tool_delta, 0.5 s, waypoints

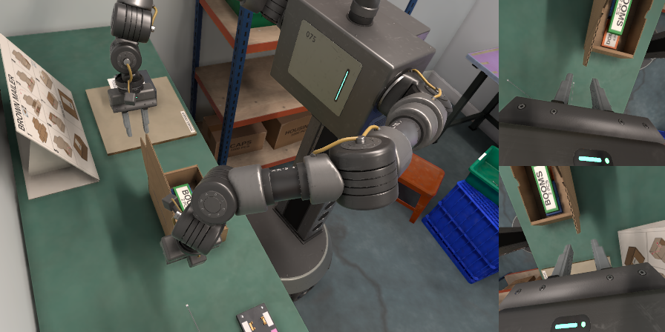R -184 782 746, 12 96 -25, -90 0 -43, 35. L -17 784 393, -11 96 25, 90 -1 43, 34. Camera 973, 12 76 64, 99 -16 0

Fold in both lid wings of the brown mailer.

R521500526 L520500526
